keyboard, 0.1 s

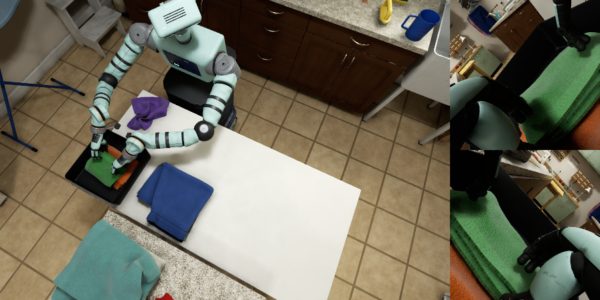R -576 1147 445, -2 98 -19, -36 -19 -91, 37, tips 13 15 104, 18 64 105, 4 64 105. L -474 1147 367, -18 98 -8, 74 19 64, 36, tips 13 -15 104, 17 -64 105, 4 -64 105. Base. Camera 2014, 1 93 37, 100 -1 0

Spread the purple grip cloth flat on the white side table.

R> d1 r13 w2 q2 L> d1 r9 w1 e1 x1
